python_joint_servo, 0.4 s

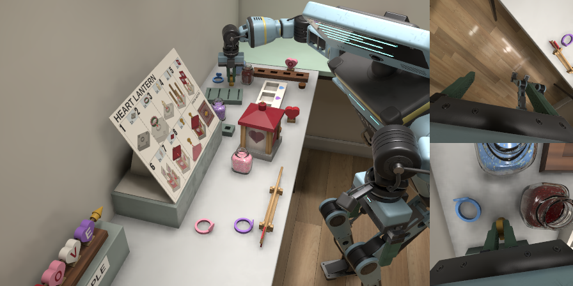R joints 119 90 -90 81 -90 86 -83, 408 -662 32, -1 0 -100, -96 28 1, 12. L joints 21 115 31 104 119 -99 26, 418 436 268, 0 0 -100, 0 -100 0, 110. Torso joints 311. Base. Camera 803 856 889, -16 -77 -61, -97 22 -3
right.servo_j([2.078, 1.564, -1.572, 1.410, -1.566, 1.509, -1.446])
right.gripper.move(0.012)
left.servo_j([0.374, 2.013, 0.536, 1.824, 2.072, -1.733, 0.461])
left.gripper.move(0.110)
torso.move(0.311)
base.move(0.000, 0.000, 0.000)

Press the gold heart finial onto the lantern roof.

right.servo_j([2.152, 1.557, -1.445, 1.408, -1.598, 1.707, -1.443])
right.gripper.move(0.000)
